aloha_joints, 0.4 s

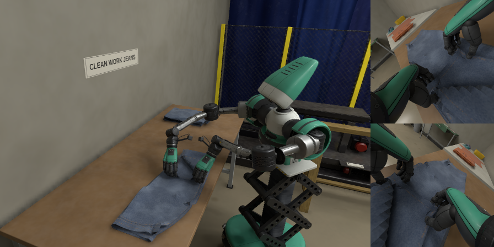R joints 90 33 -90 64 114 -56 -42, 617 -105 831, -12 4 -99, 43 90 -1, 30, tips 15 24 124, 21 69 125, 4 69 125, -13 70 121, -28 71 109. L joints 97 15 -103 100 50 -91 124, 507 -26 832, 7 -10 -99, -85 -53 0, 30, tips 15 -24 124, 21 -70 125, 4 -70 125, -12 -71 122, -27 -72 109. Torso joints 204. Base. Camera 949 1022 1620, -29 -87 -39, -95 30 4
[1.701, 0.261, -1.800, 1.753, 0.870, -1.587, 2.172, 0.32, 0.015, -0.024, 0.124, 0.021, -0.070, 0.125, 0.004, -0.070, 0.125, -0.012, -0.071, 0.122, -0.027, -0.072, 0.109, 1.570, 0.580, -1.567, 1.117, 1.992, -0.986, -0.729, 0.31, 0.015, 0.024, 0.124, 0.021, 0.069, 0.125, 0.004, 0.069, 0.125, -0.013, 0.070, 0.121, -0.028, 0.071, 0.109, 0.204, 0.000, 0.000, 0.000]

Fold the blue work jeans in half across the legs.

[1.704, 0.297, -1.807, 1.753, 0.852, -1.566, 2.146, 0.51, 0.015, -0.014, 0.124, 0.021, -0.079, 0.125, 0.004, -0.079, 0.125, -0.012, -0.079, 0.122, -0.027, -0.081, 0.109, 1.552, 0.485, -1.536, 0.998, 2.005, -0.984, -0.769, 0.50, 0.015, 0.015, 0.124, 0.021, 0.078, 0.125, 0.004, 0.078, 0.125, -0.013, 0.079, 0.121, -0.028, 0.080, 0.109, 0.204, 0.000, 0.000, 0.000]
